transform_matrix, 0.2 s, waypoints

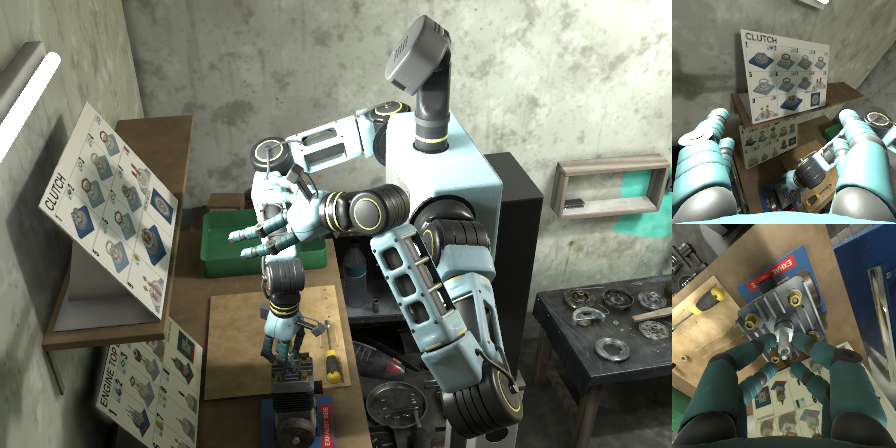R 370 43 235, 8 -5 -100, 55 83 0, 15, tips 19 -15 131, 19 16 131, -19 15 131, -19 -15 131. L 385 204 694, 74 -59 -32, -54 -81 24, 112, tips 19 66 131, 19 -66 131, -19 -66 131, -19 66 131. Base. Camera 399 1167 1305, -11 -83 -55, -99 16 -3
right matrix: -0.830 0.551 0.083 0.370 0.549 0.834 -0.053 0.043 -0.098 0.002 -0.995 0.235; gripper: 0.015; thumb: 0.019 -0.015 0.131; index: 0.019 0.016 0.131; middle: -0.019 0.015 0.131; ring: -0.019 -0.015 0.131
left matrix: 0.400 -0.541 0.739 0.385 -0.002 -0.807 -0.590 0.204 0.916 0.235 -0.324 0.694; gripper: 0.112; thumb: 0.019 0.066 0.131; index: 0.019 -0.066 0.131; middle: -0.019 -0.066 0.131; ring: -0.019 0.066 0.131
base: 0.000 0.000 0.000

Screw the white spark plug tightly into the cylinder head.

right matrix: -0.989 -0.114 0.097 0.372 -0.113 0.994 0.012 0.055 -0.098 0.001 -0.995 0.236
left matrix: 0.399 -0.542 0.740 0.384 -0.003 -0.807 -0.590 0.204 0.917 0.233 -0.324 0.695
